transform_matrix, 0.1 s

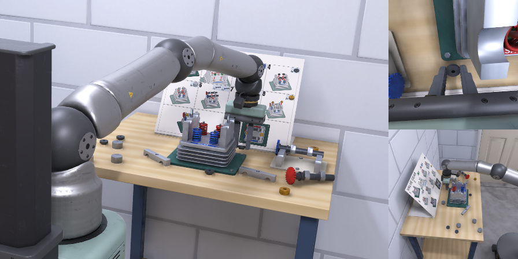R 739 -198 31, 0 0 -100, -1 100 0, 24. Camera -808 -461 545, 92 24 -29, 28 -96 8
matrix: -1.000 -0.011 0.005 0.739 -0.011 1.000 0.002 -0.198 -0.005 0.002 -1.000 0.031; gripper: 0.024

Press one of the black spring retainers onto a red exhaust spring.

matrix: -0.995 -0.102 0.003 0.734 -0.102 0.995 0.018 -0.195 -0.004 0.018 -1.000 0.074; gripper: 0.000
